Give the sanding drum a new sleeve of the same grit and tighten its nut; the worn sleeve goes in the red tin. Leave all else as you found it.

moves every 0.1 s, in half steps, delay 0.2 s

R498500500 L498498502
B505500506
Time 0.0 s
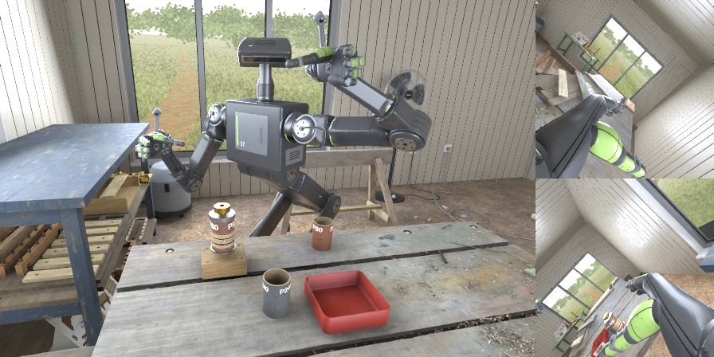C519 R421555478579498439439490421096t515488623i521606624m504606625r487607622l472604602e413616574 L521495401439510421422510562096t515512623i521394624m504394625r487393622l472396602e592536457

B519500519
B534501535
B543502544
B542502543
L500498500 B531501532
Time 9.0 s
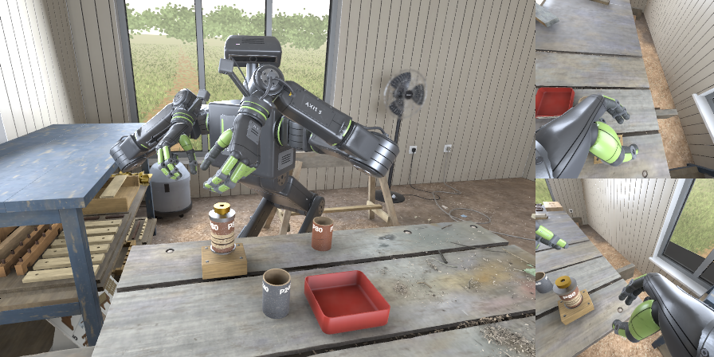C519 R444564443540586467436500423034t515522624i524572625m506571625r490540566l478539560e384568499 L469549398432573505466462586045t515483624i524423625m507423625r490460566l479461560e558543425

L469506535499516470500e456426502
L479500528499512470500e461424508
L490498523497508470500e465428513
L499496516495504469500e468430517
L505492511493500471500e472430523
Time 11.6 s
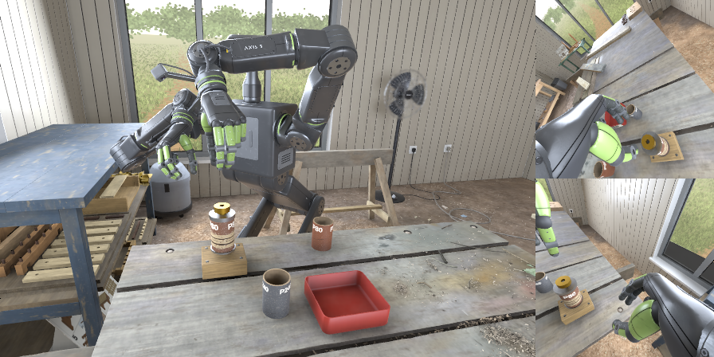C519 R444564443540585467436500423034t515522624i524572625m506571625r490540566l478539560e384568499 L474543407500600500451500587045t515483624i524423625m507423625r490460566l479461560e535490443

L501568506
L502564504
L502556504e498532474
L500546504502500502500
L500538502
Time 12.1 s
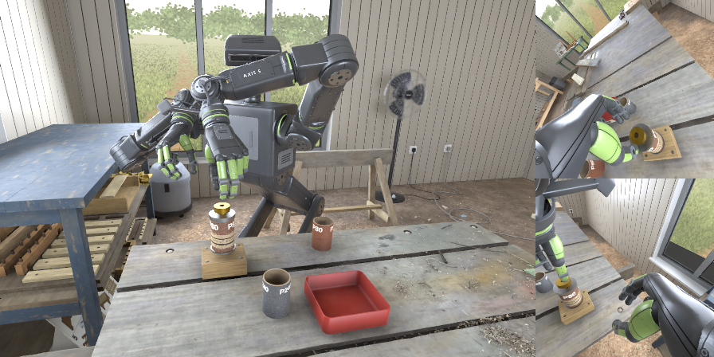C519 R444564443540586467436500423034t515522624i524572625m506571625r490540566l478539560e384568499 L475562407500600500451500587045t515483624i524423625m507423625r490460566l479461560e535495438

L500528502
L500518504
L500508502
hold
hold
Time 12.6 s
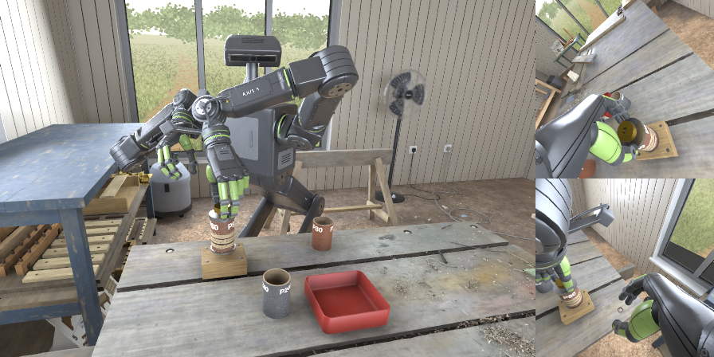C519 R444563443540586467436500423034t515522624i524572625m506571625r490540566l478539560e384568499 L475572407500600500450500587045t515483624i524423625m506423625r490460566l479461560e534500434

L498496502t500495500i500505500m500504501
L498490500
L498490500t500495500i500505500m500505500
Lt500495500i500505500m500499499
Lt500496500i500505500
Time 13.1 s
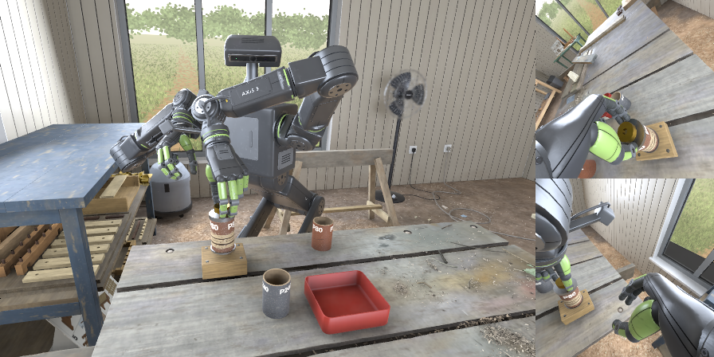C519 R444564443540586467436500423034t515522624i524572625m506571625r490540566l478539560e384568499 L475571407500600501451499587039t515480624i524427625m506425626r490460566l479461560e534500434

Lt500499500i500505500
Lt500501500i500505500
Lt500494499i500502500m500503500
Lt501486497i499505499m500506499r500500497l500500497
L500498504500496500500t501485497i499505498m500506499l501500497
L498498502498484500500t501486497i499507498m500505499r500500497
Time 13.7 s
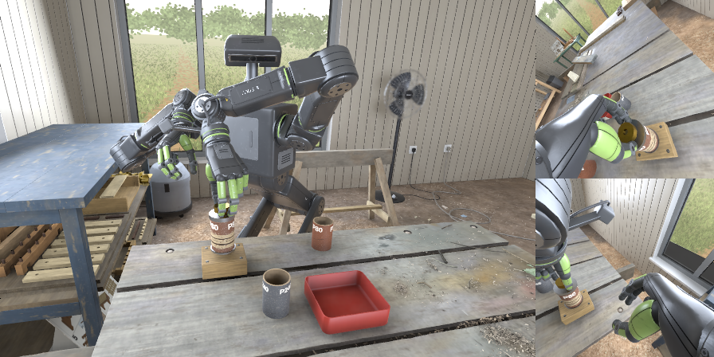C519 R444564443540586467436500423034t515522624i524572625m506571625r490540566l478539560e384568499 L475571407500600501451499587034t515477625i524432626m506425625r490460566l479461560e534500434

L498498500498468498500t501485496i499510497m500505499r500500497l501499497
L498498498500448500500t503482495i499511497m500505498
R500498502 L500498498500434500500t504479494i498512497m499506498r500500497e448500501
L500496500500434500500t505476493i498513496m499507498r500500497l500500498
L500496500500440500500t506473492i498514496m500508498l500500498
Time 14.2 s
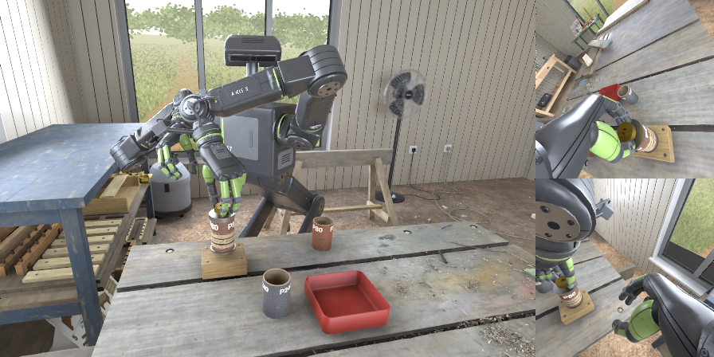C519 R444563443540586467436500423034t515522624i524572625m506571625r490540566l478539560e384568499 L474571407500600500427499569028t513475624i524433625m506430624r490460561l479460555e528500434

L500498500500440500500t506473491i498515495m500509497r500499497l500500498
L502498500498440500500l500499498
L500498500498460500500t507473491
hold
L500498500500498500500m500510497r499499499l500499499
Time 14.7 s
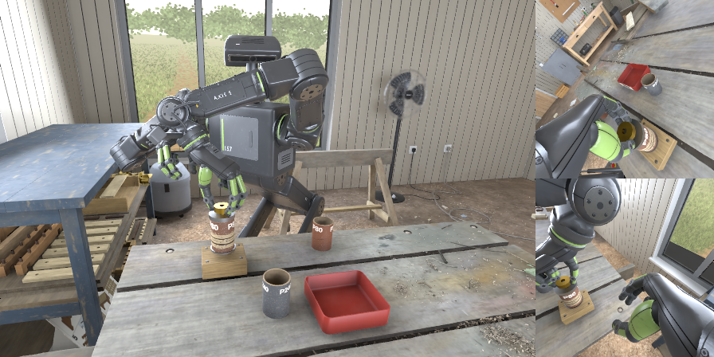C519 R444563443540585467436500423034t515522624i524572625m506571625r490540566l478539560e384568499 L474571407500600500402500520027t513474624i524433625m506430624r490459557l478459552e518502433

hold
L500498500t505480494i498512497m500507498r500499499
L502498502500506500500t502493498i499504499m500502499r501500500
L502498502500514500500t500501500i500499500m500499500r501501501l500501501
L504498502500532500500t500503500i500497500m500497500r500501501e516488505
L504498504500552500500t499504500i500495500m500495500
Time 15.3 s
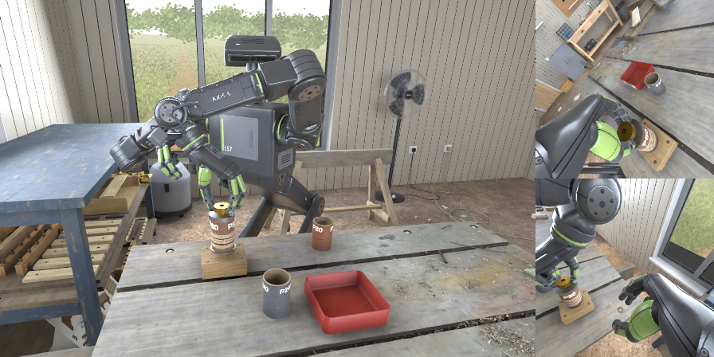C519 R444563443540585467436500423034t515522624i524572625m506571625r490540566l478539560e384568499 L474571407500600500402500519028t514474624i524433625m506430624r490458556l478458551e517503433

L502498504500576500500t500509500i500491500m500491501r500501504l500500501
L500496502500594502500t501509500i500493500m500495501r500501504l501503503
L500496502500602502500t501505500m500499501r500500507l501502505e578496503
L500498504500604500500t501500500i499499500m500501500l501501503e591518496
L500496502500604500500l500500502
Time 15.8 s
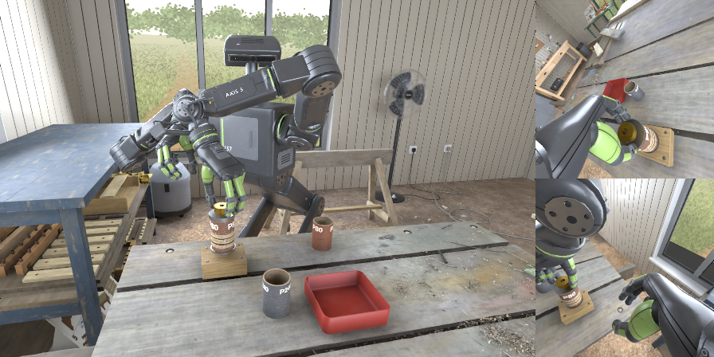C519 R444563443540585467436500423034t515522624i524572625m506571625r490540566l478539560e384568499 L474571407500600500427500569046t514484624i524424625m506422625r491460560l478460553e527500434

L500496500500602500500r500500502l500500502
L500496500500604500500
L500498502500604500500
L500498502500598500500l500500502
L500498502500594500500e563550510
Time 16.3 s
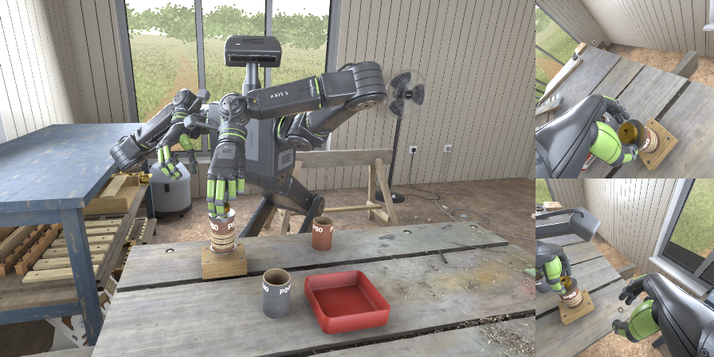C519 R445563443540585467436500423034t515522624i524572625m506571625r490540566l478539560e384568499 L474570407500600500506500600046t515484624i523423625m506423625r490460565l478461557e554509433

L500498500500590500500
L500498500500586502500
L500498500502586500500e513548491
L500498500500586500500e496560480
L500500502500590500500e479558472
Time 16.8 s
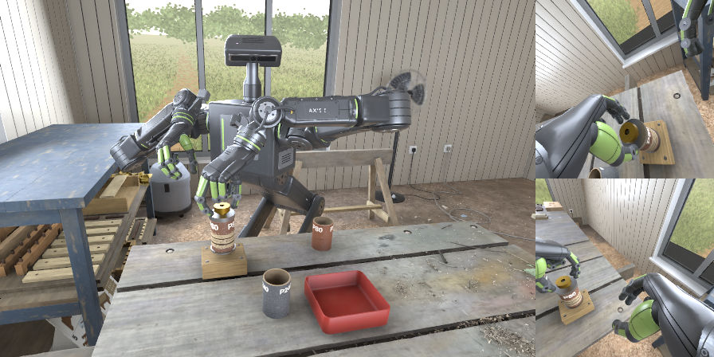C519 R445563443540586467436500423034t515522624i524572625m506571625r490540566l478539560e384568499 L474571407500600500586500551046t515484624i523423625m506423625r490460566l478461560e569523435

L500500502500596500500
L500498502500602500500
L500498504500606502500
L500500504500606502500
L498500504500606500500
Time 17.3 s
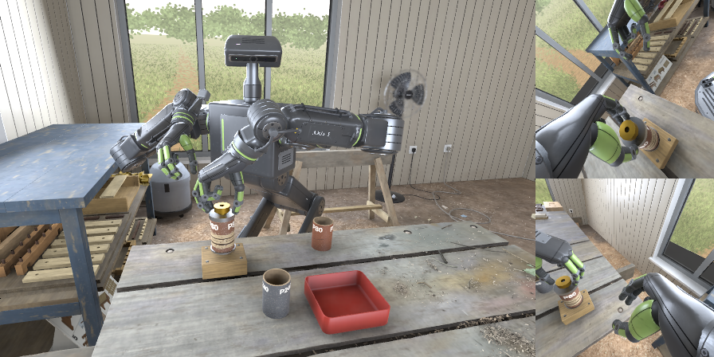C519 R445563443540586467436500423034t515522624i524572625m506571625r490540566l478539560e384568499 L475571406500600500595500468046t515484624i523423625m506423625r490460566l478461560e561534428

L498498504500604500500e404488477
L500498504498604500500
L502498504498602500500e409486489
L500500504498590498500e424466501
L500498504498578498500e438432514
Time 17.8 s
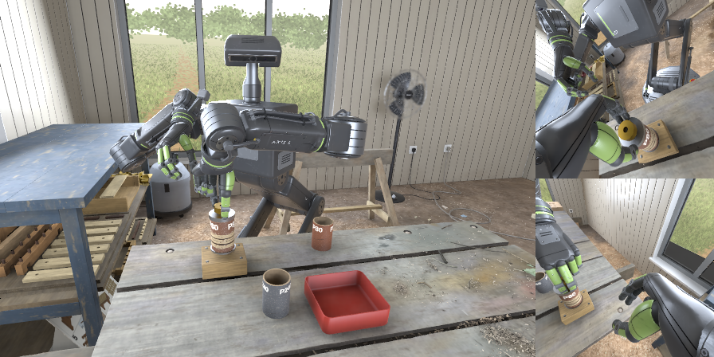C519 R444563443540586467436500423034t515522624i524572625m506571625r490540566l478539560e384568499 L475571407499600501526501403046t515484624i523423625m506423625r490460566l478461560e538534421

L500496502498572500500e442418523
L502496502498568500500e443426525
L502496502500562500500e452444524
L502498502500538500500
L500498502500514500500
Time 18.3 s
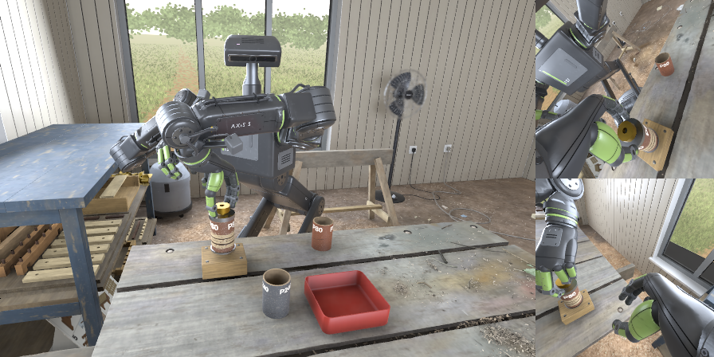C519 R445563443540586467436500423034t515522624i524572625m506571625r490540566l478539560e384568499 L475571407500600500454500411046t515484624i523423625m506423625r490460566l478461560e521518424

hold
hold
L500498502t500495500i500505500m500504500
hold
L500498500t500495500i500505500m500504500
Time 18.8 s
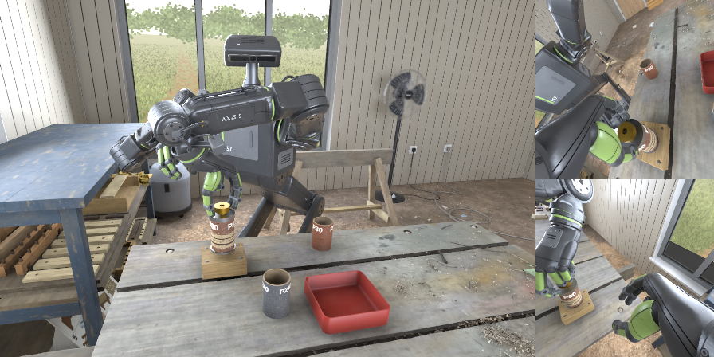C519 R445563443540586467436500423034t515522624i524572625m506571625r490540566l478539560e384568499 L475571407500600501439500420046t515484624i523423625m506423625r490460566l478461560e518515426

Lt500496500i500505500m500504500
Lt500496500i500505500m500504500
Lt500496500i500505500m500504500
Lt500496500i500501500m500504500
Lt500495499i500503499m500502499
Lt501488497i499506498m500504498r500500497l501499498
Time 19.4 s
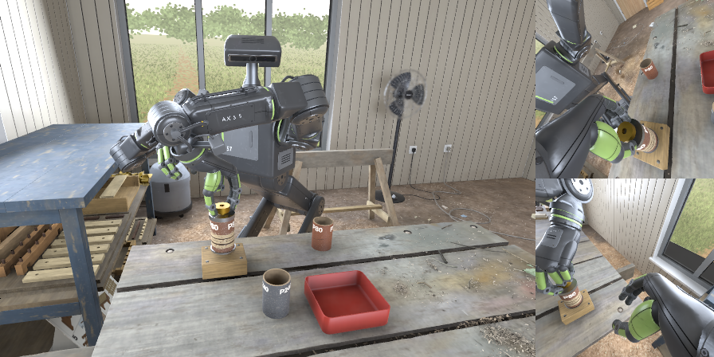C519 R445563443540586467436500423034t515522624i524572625m506571625r490540566l478539560e384568499 L475571407500600501440500420031t515477625i524431626m506430625r490460566l478461560e518515426

Lt501486496i499508498m500505498
L500498502498494500500t501489498i499506499l501499497
L502496502498460500500t501489498i499507499m500506499r500500497
L504496502500422500500l500500498
L502496502500406500500t501487497i499508498m500507498r499500497l500500498e561524488
L502496502500402500500t502486497r499500497l500500498e577528489
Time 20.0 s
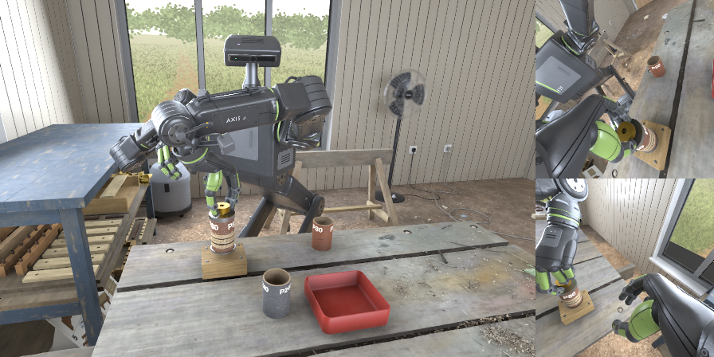C519 R444563443540585467436500423034t515522624i524572625m506571625r490540566l478539560e384568499 L475571407500600500457500410029t515475624i524432626m506430625r491460562l479460556e520515426

L500496502500402500500t503484496i499509498m500508497l500499498e587526496
L500496502498402500500r500499497l500499498e592526503
L498494502498402500500m500509497l500499498e596528509
L498494502498402500500l500499498
L498494502498402502500
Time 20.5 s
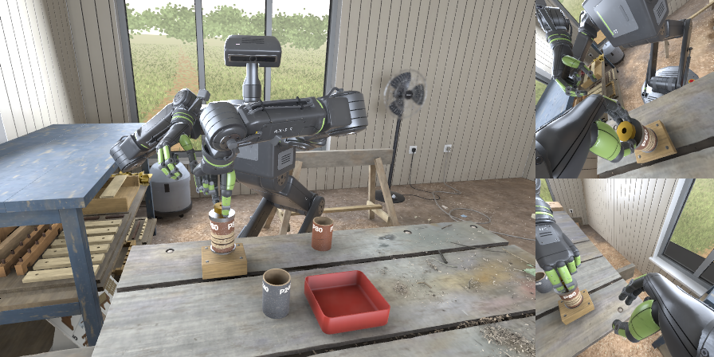C519 R445564443540585467436500423034t515522624i524572625m506571625r490540566l478539560e384568499 L475571407501600500544500410028t515474624i524432626m506430625r490459558l478459553e540522424

L498494500498404502500i498510497r500499499
L498494500498414502500e563488532
L498494500498430502500
L498494500498460502500
hold
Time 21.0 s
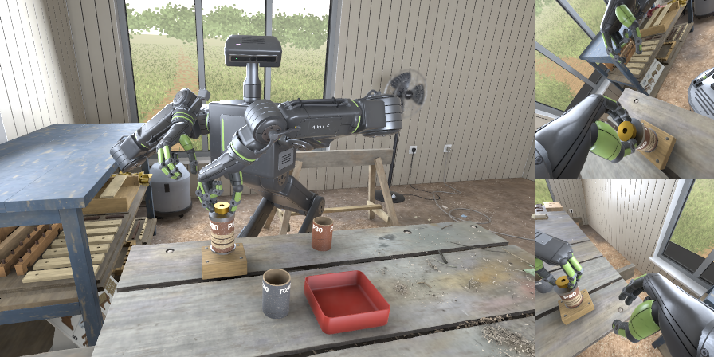C519 R445563443540585467436500423034t515522624i524572625m506571625r490540566l478539560e384568499 L475571408500600501597500474028t517475624i524432625m506431625r490458556l478458551e562523430

L498494500498498500500
Lt499484496m500507498r500499499l500500499
hold
L498494500498496500500
L500494500498466500500
L500496502496434498500
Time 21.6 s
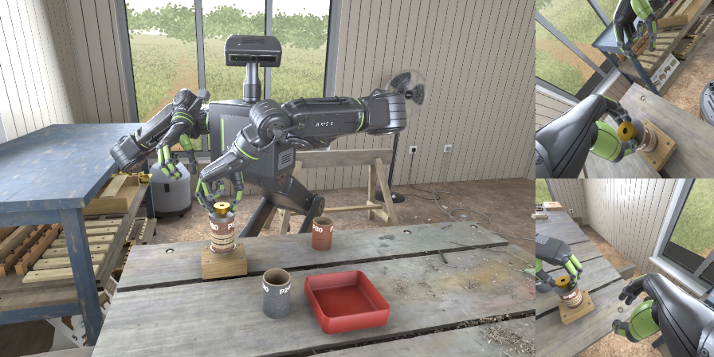C519 R445563443540586467436500423034t515522624i524572625m506571625r490540566l478539560e384568499 L475571408500600501599501486028t516475624i524432625m506431625r490457555l478458551e565523432

L498496502496422500500e520466526
L498496502498422500500
L498496502500424500500e497474510
L498496502500422500500e486494495
L498496500498416500500e474506481
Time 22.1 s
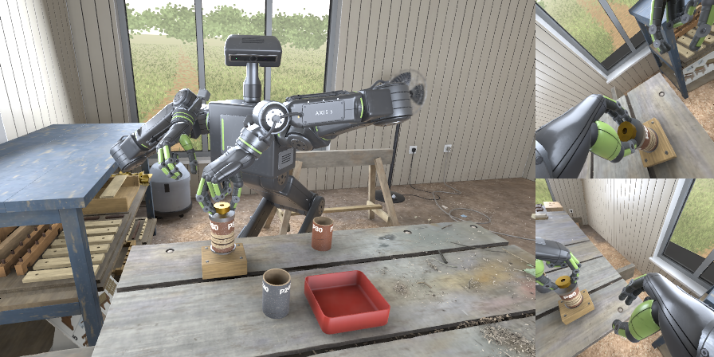C519 R445563443540585467436500423034t515522624i524572625m506571625r490540566l478539560e384568499 L474571408500600500592500539029t515475624i524432625m506431625r490457555l478458551e569517437

L496496500498410500500e456504472
L496496500500402500500
L498496498500394500500
L498496498500390498500
L498496498500390498500t502482495i499507498
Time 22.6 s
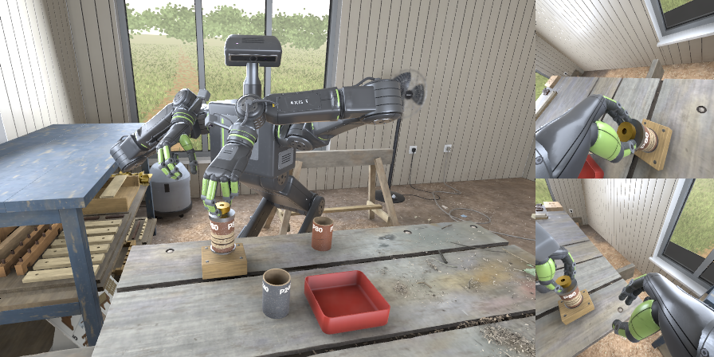C519 R445563443540586467436500423034t515522624i524572625m506571625r490540566l478539560e384568499 L474571408500600501536499593028t515475624i524433625m506431625r490457555l478458551e559515433

L500496498498390498500e394464498
L502496500498388498500e399470505
L504496500500388498500
L504496500500392500500e426502499
L504496500500408500500e439494506
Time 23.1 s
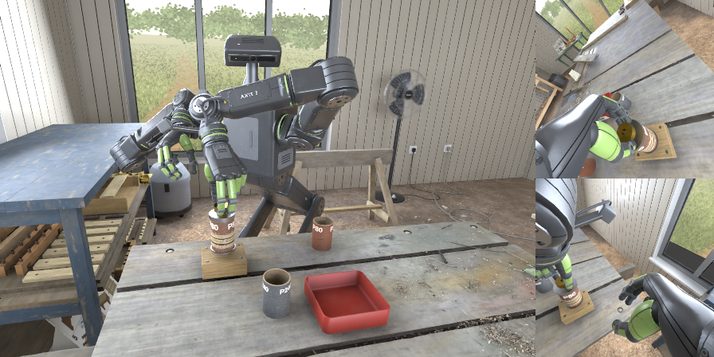C519 R444564443540586467436500423034t515522624i524572625m506571625r490540566l478539560e384568499 L474571407500600500440500580028t514476624i524433625m506431625r490457555l478458551e532505431

L504496502500428498500t504482495e453490510
L502496502500458498500
L502496502500484500500
hold
Lt504485496
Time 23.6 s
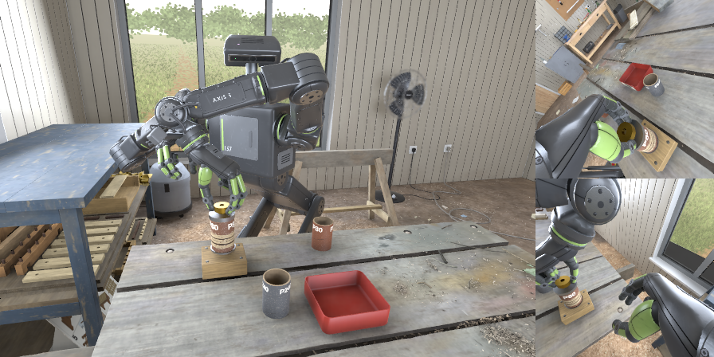C519 R444563443540585467436500423034t515522624i524572625m506571625r490540566l478539560e384568499 L474570407500600500402500519028t514475624i524433625m506431625r490457555l478458551e518505431

Lt503488497i499505499m500506498
L502496502500506500500t501496499i500502499m500502499
L502496504500514500500t499501500i500499500m500499500
L502496504500532500500t499503500i500497500m500496500
L500496504500552500500t499504500i500495500m500494500e526488504
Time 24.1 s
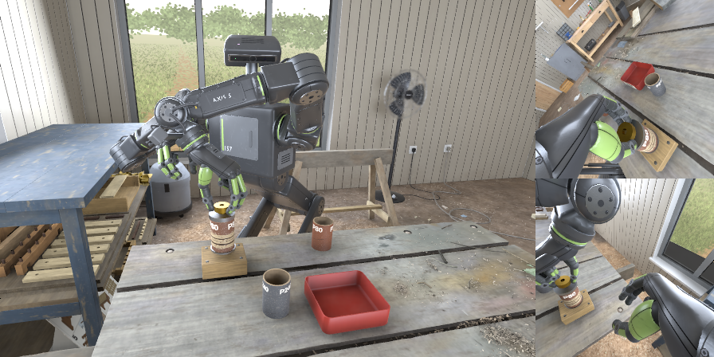C519 R444563443540585467436500423034t515522624i524572625m506571625r490540566l478539560e384568499 L474570407500600500402500519029t516476624i524433625m506431625r490457555l478458551e518504432

L500498504502576500500t499507500i500492500m500492500r500502503l501502504
L500498502502594500500t500505500m500495500r500502506l500501503e562492504
L500498502500602502500i499496500r500501504l501502506
L500496502500604502500r500501506l500501503
L500498502500604500500l500500502e596520503
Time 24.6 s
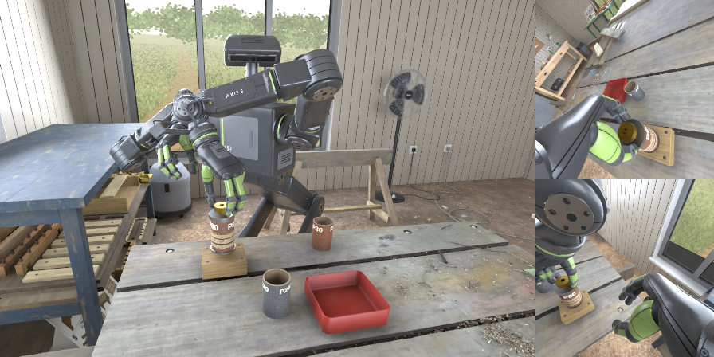C519 R444564443540585467436500423034t515522624i524572625m506571625r490540566l478539560e384568499 L475570407500600501427500569044t514483624i524425625m506423625r490459558l478460553e528502432

L500498502500604500500r500500504l500500502
L500498504500602500500r500500502
L502498504500602500500r500500502e595552511
L502498502500600500500l501500502
L500498502500596502500
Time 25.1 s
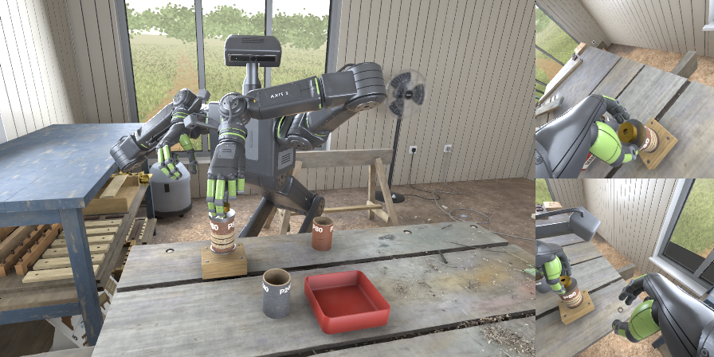C519 R445563443540585467436500423034t515522624i524572625m506571625r490540566l478539560e384568499 L474570407500600500507500600046t515484624i524423625m506423625r490460564l478460557e554510433

L500498502502590500500
L500498500500588500500
L498498500500588502500e509552489
L498498502500588500500e494562477
L502500502500590500500e479558472
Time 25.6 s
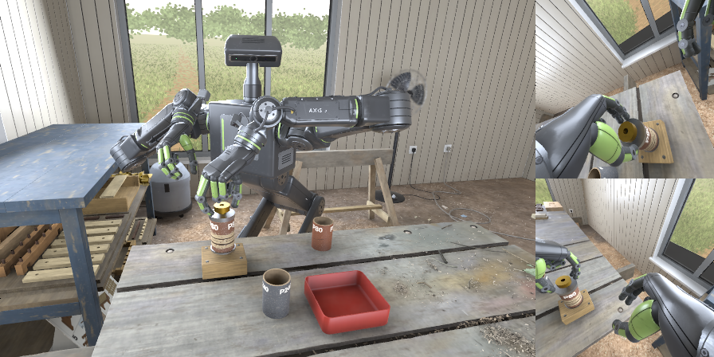C519 R445563443540586467436500423034t515522624i524572625m506571625r490540566l478539560e384568499 L474570407500600500587500550046t515484624i523423625m506423625r490460566l479461559e569523435

L502500502500598500500
L500500502500602500500
L498498504500604500500
L498498504500606500500e417498468
L500498502500604500500
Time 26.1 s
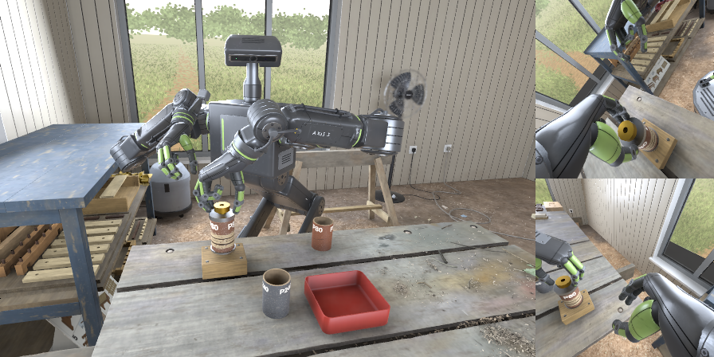C519 R445563443540586467436500423034t515522624i524572625m506571625r490540566l478539560e384568499 L475571407500600500594500466046t515484624i523423625m506423625r490460566l479461559e561534428

L500496502500604500500e404492477
L500498504500604500500
L500498502500602500500e410488492
L500498502498588500500e428464501
L500496502498574498500e438430514
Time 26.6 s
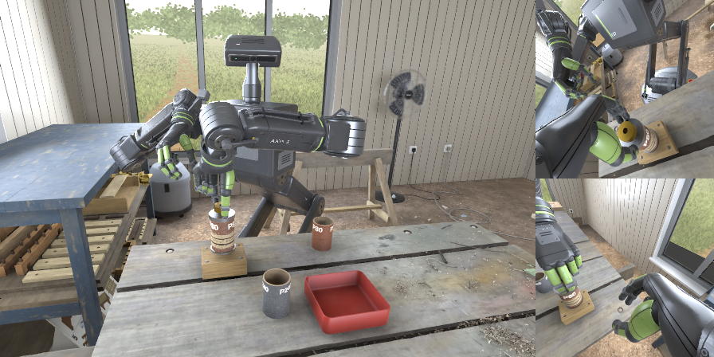C519 R445563443540586467436500423034t515522624i524572625m506571625r490540566l478539560e384568499 L475570407499600501524501403046t515484624i523423625m506423625r490460566l479461559e538534421

L502496502498568498500e444418523
L502496502498566500500e447426527
L502498500500562500500e453444526
L500496500500540500500
hold
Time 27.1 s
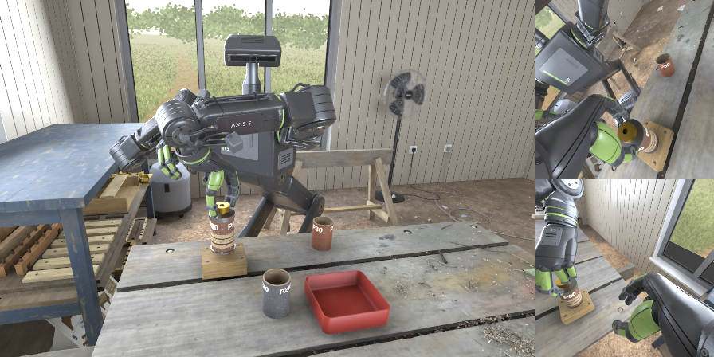C519 R445563443540586467436500423034t515522624i524572625m506571625r490540566l478539560e384568499 L475570407500600500454500411046t515484624i523423625m506423625r490460566l479461559e521518424

hold
hold
Lt500495500i500504500m500505500
L500500504
Lt500495500i500504500m500505500
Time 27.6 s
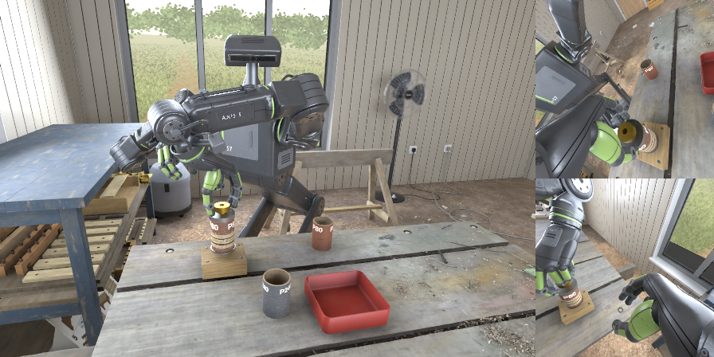C519 R445563443540586467436500423034t515522624i524572625m506571625r490540566l478539560e384568499 L475570407500600500440500420046t515484624i523423625m506423625r490460566l479461559e518514426

Lt500496500i500504500m500505500
Lt500496500m500505500
Lt500496500i500504500m500505500
Lt500501500i500504500m500501500
Lt500501500
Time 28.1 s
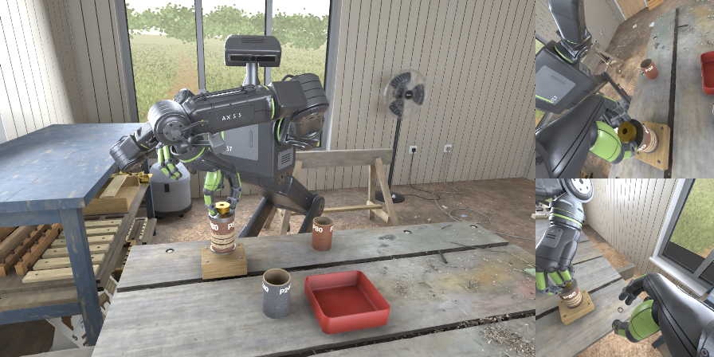C519 R444563443540586467436500423034t515522624i524572625m506571625r490540566l478539560e384568499 L475570407500600500440500420033t515478625i523430625m506430625r490460566l479461559e518514426

Lt500496499i500499500m500502499
Lt501488498i500503499m500505498r500500498l500500499
Lt501482496i499506498m499508497r500500497l500500497
L500498502t501482496i499508498m499509497
L500498502500494500500r500500497l501500497
L502498502500456500500t501486497i499506499m500508498r500500497l501499498
L504498502498414500500t501489497i499505499m500507498l501499498
L504498502498392500500r500500497l500500498e576528485
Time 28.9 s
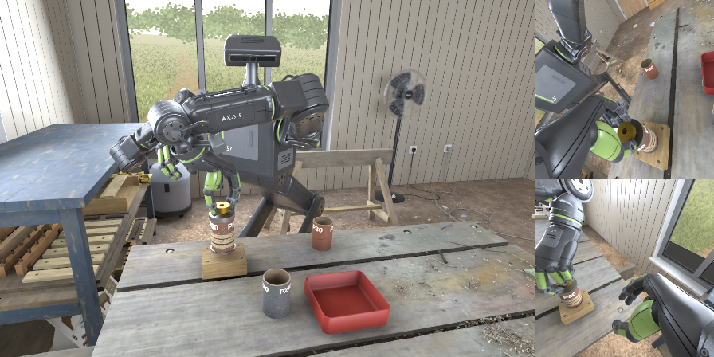C519 R444563443540586467436500423034t515522624i524572625m506571625r490540566l478539560e384568499 L475570407500600500441500419029t515475624i524432625m506431625r490460563l479461556e518515426

L502498504500390500500t502488497l500500498e591536488
L502498504500390500500t502486497i500506499m500508498r500500497l500500498e601532497
L500498504498390500500t502484496m500509497l500499498e608534506
L500498502498388500500i499507498r499499498
L500498502498388502500l500499499
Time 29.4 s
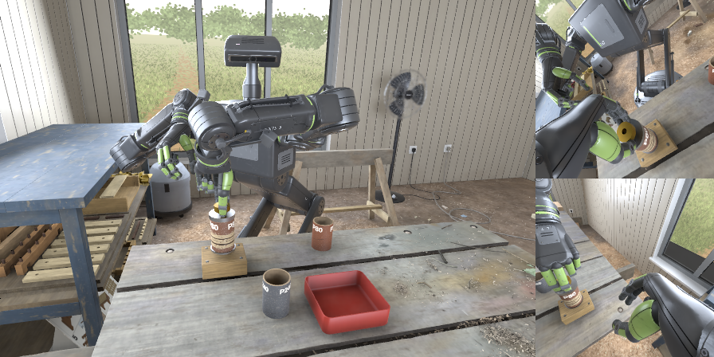C519 R445564443540586467436500423034t515522624i524572625m506571625r490540566l478539560e384568499 L475570407500600500529500404029t514476624i523432625m506431625r491460559l479460553e538521424

L500498502498388502500t503484496m500510497l500499499e593494539
L500496502498392500500r500498499
L498496502498400500500
L498496502498410502500e539476532
L498496502498416502500
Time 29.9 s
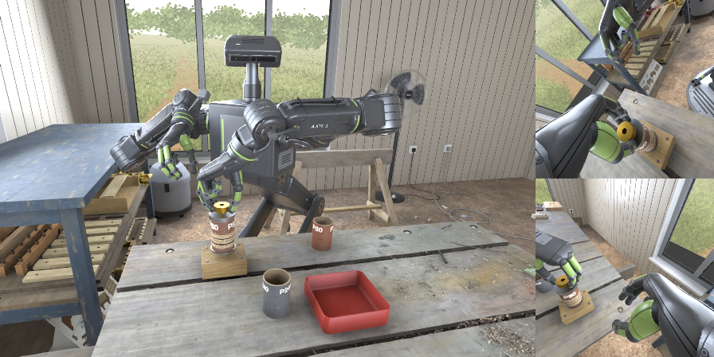C519 R445564443540585467436500423034t515522624i524572625m506571625r490540566l478539560e384568499 L475571408500600501594500466028t514475624i523432625m507431625r490459557l478458551e563523431

L498496502498420500500
L498496502500424500500t501486497i499506499m499508497r500499499e497472512
L498496502500422500500t501489498i500504499m499507498e488486499
L498494502500418500500e475498486
L498494502500414500500e460506474
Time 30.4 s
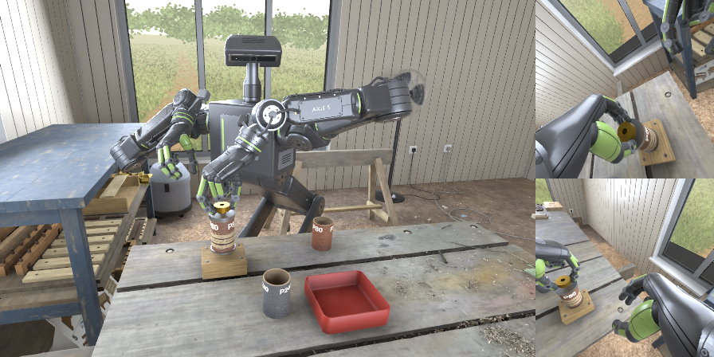C519 R445563443540586467436500423034t515522624i524572625m506571625r490540566l478539560e384568499 L474571408500600500587500550029t515476624i523432625m507432625r490458556l478458551e568515438

L498496500500404500500t501487497i499505499e439494470
L496496500500396500500t501486497i499506499m500508497
L498494500498390500500t502484496m500509497
L498496500498388498500t502483496i499506499e390452492
L500496500500388498500e390458500
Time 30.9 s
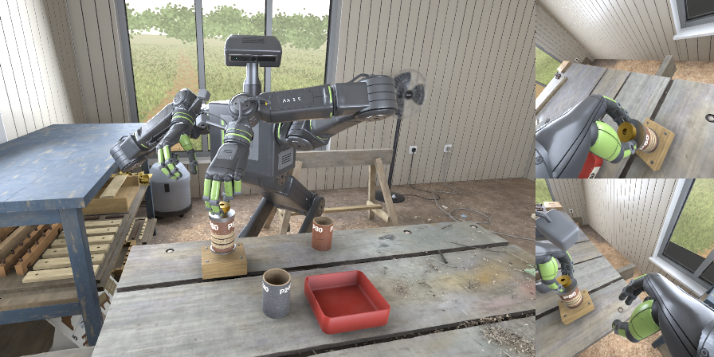C519 R445563443540586467436500423034t515522624i524572625m506571625r490540566l478539560e384568499 L474570407500600501520499598029t515476624i524433625m506432625r490457556l478458551e555513432

L500496500500390500500t503483496e397466504
L502496500500388500500
L502496500500390500500
L502496500500404498500e438508500
L502496500502424500500e453500506
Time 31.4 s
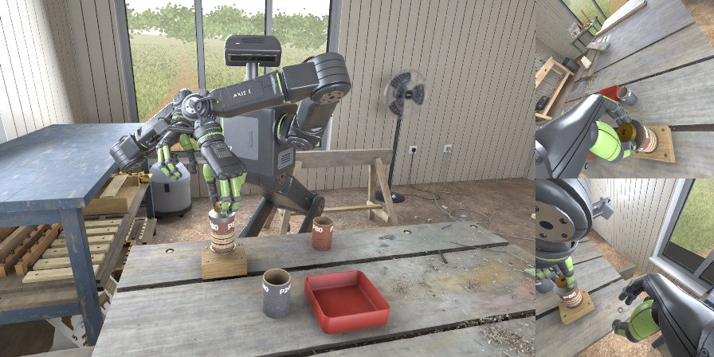C519 R445563443540586467436500423034t515522624i524572625m506571625r490540566l478539560e384567499 L474570407499600500427500568028t514476624i524433625m506432625r490457556l478458551e528504431

L502496500502454500500
hold
hold
L500496504500504502500t503486497i499505499m500508498
L502496504500514502500t501495499i500502499m500503499
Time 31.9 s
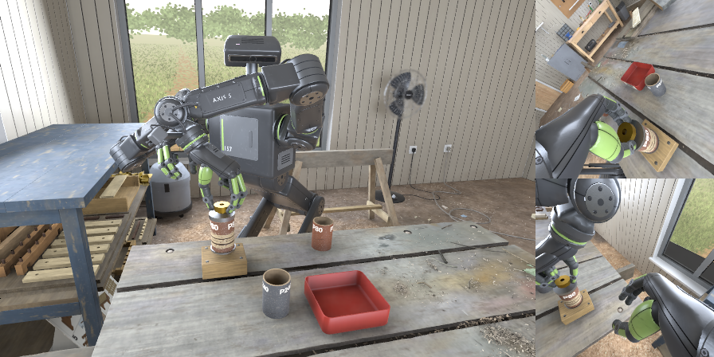C519 R444563443540585467436500423034t515522624i524572625m506571625r490540566l478539560e384568499 L475570407500600500402500518028t514476624i524433625m506432625r490457556l478458551e518505431

L502496504500532500500t500501500i500499500m500499500
L500496504500552500500t499503500i500497500m500497500e524488504
L500496502500576500500t499504500i500495500m500495500
L500496502500594500500t499507500i500491500m500491500r500501502l500500502
L500498502500602502500t500505500i500493500m500494500r500502506l500501504e576500503
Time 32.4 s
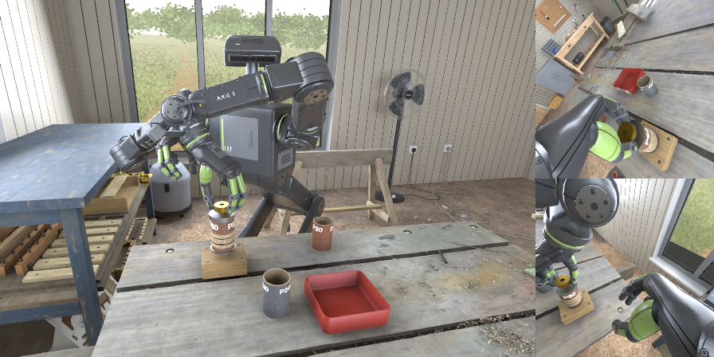C519 R444563443540585467436500423034t515522624i524572625m506571625r490540566l478539560e384568499 L475570407500600500408500540033t515478625i524431625m506430626r490457556l478458551e522503432

L500498502502604502500i500496500r500501505l501503505
L500498504500604500500r500501503l501502505
L500498504500602500500r500502504l500500503e598532505
L500498502500602500500l500500503
L500498502500602500500r500501503
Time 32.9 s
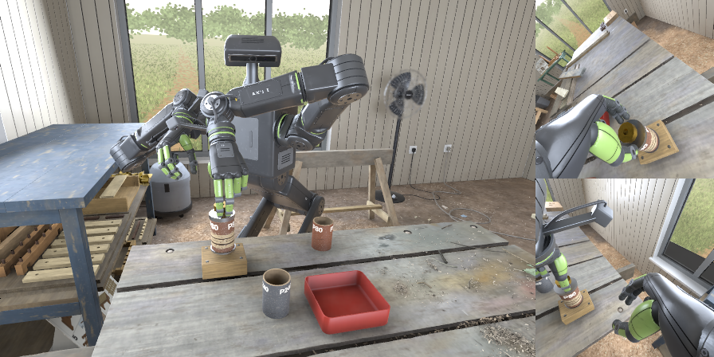C519 R445563443540585467436500423034t515522624i524572625m506571625r490540566l478539560e384568499 L474570407500600500478500598046t515484625i524423625m507423626r490459561l479461556e543505432

L502498502500600500500r500500502e583556512
L502498502500596500500
L500498502500592500500r500499501l500500501
L500500502500588500500
L500500502502588500500e511554489
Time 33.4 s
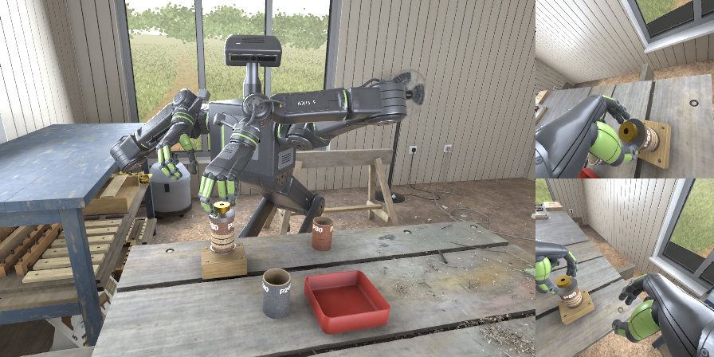C519 R445563443540586467436500423034t515522624i524572625m506571625r490540566l478539560e384568499 L475570407500600500566500575046t515484625i524423625m507423626r490461565l479461559e566518435

L498498500502588502500e496560480
L500500500500590502500e477558472
L500498502500598500500
L500500504500602500500
L498498504500604502500
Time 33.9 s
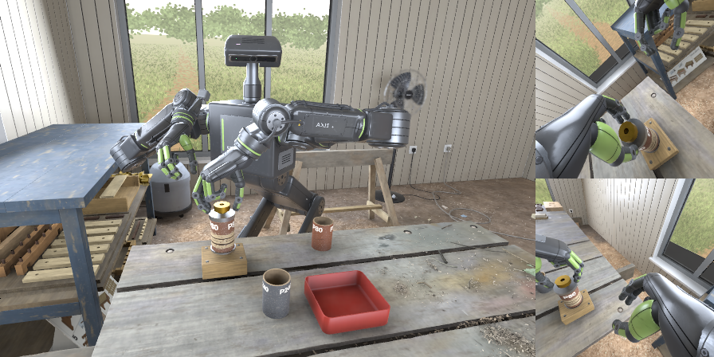C519 R445563443540586467436500423034t515522624i524572625m506571625r490540566l478539560e384568499 L475570407500600501600500503046t515484625i524423625m507423626r490460566l478461560e567532431

L500498504500606500500e417498468
L500498502500606500500
L500498502498604500500e406492477
L500498504498604500500
L500496502498602500500e410486492
